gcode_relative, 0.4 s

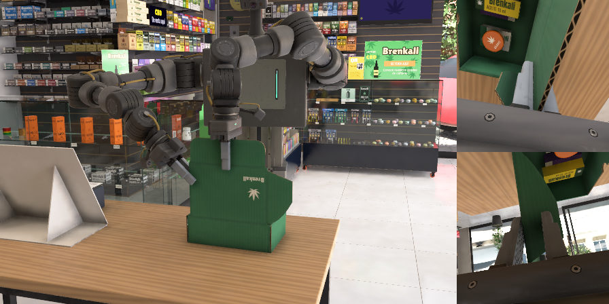R 550 -124 182, 14 72 -68, -98 19 0, 22. L 580 -26 228, 0 0 -100, 98 -19 0, 3. Base. Camera 1814 164 494, -97 -15 -18, -15 99 -1

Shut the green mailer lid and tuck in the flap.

T1 G91 G1 X10.1 Y0.8 Z0.8 A0.3 B0.4 C0.0 S0.3
T2 G91 G1 X0.0 Y0.0 Z0.0 A0.0 B0.0 C0.0 S0.1
